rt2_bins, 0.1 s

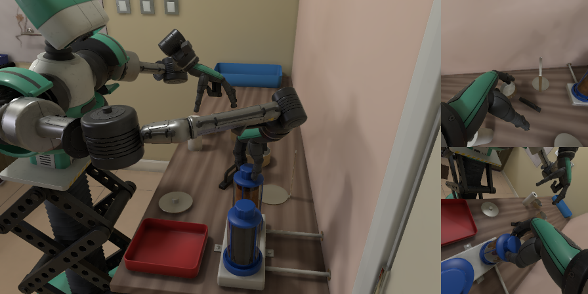R 557 -138 207, 0 -1 -100, -57 82 0, 34, tips 16 22 124, 24 71 125, 6 72 125, -10 43 56, -22 42 50. L 441 122 260, 15 -31 -94, -90 -43 0, 96, tips 15 12 123, 23 -106 124, 6 -106 125, -10 -40 66, -21 -39 60. Base. Camera 571 -840 656, -10 87 -48, 99 12 0

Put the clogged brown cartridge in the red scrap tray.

0 128 128 131 128 128 128 203 128 128 128 128 128 128 128 128 128 128 128 128 128 128 128 128 128 128 128 128 128 0 128 127 128 128 131 128 128 130 128 128 128 128 128 128 128 128 128 128
